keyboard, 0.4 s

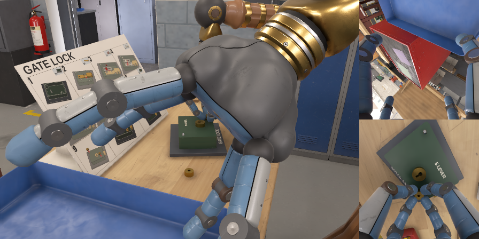R 77 359 806, 0 100 0, -20 1 98, 16, tips 0 -18 177, 18 0 177, 0 18 177, -18 -1 178. L -46 184 225, -72 64 -25, 53 75 40, 195, tips 0 110 179, 110 0 179, 0 -110 179, -110 0 179. Base. Camera 1274, -1 42 91, 100 2 0

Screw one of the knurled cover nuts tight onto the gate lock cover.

R> e40 x15
